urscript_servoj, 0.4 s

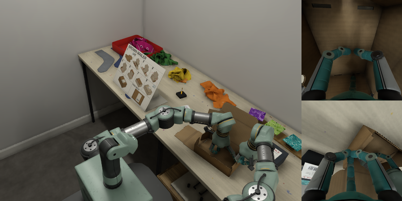R joints 114 27 -106 68 -96 101 88, 620 -174 77, 9 15 -98, -15 98 14, 0, tips 0 -9 147, 3 2 143, -8 1 145. L joints 101 -4 -92 48 -119 110 56, 621 -48 15, 9 -3 -100, 77 63 5, 68, tips 0 14 145, 11 -4 144, -89 -46 137. Torso joints 150. Base. Camera -149 -433 984, 48 61 -63, 80 -60 3
servoj([1.9925, 0.4776, -1.8573, 1.1809, -1.6794, 1.7636, 1.5431]) # right
rq_move(255) # right
set_thumb([0.000, -0.009, 0.147]) # right
set_index([0.003, 0.002, 0.143]) # right
set_middle([-0.008, 0.001, 0.145]) # right
servoj([1.7650, -0.0705, -1.6025, 0.8456, -2.0811, 1.9192, 0.9786]) # left
rq_move(132) # left
set_thumb([0.000, 0.014, 0.145]) # left
set_index([0.011, -0.004, 0.144]) # left
set_middle([-0.089, -0.046, 0.137]) # left
set_torso([0.150])
set_base([0.000, 0.000, 0.0000])

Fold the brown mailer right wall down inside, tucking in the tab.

servoj([1.9872, 0.4699, -1.8577, 1.1752, -1.6767, 1.7630, 1.5408]) # right
set_thumb([0.000, -0.003, 0.144]) # right
set_index([0.000, 0.001, 0.141]) # right
set_middle([-0.002, 0.001, 0.143]) # right
servoj([1.7432, -0.0858, -1.6037, 0.8225, -2.0763, 1.9088, 0.9724]) # left
rq_move(97) # left
set_thumb([0.000, 0.019, 0.150]) # left
set_index([0.023, -0.009, 0.148]) # left
set_middle([-0.096, -0.063, 0.124]) # left
set_base([0.000, 0.000, 0.0003])
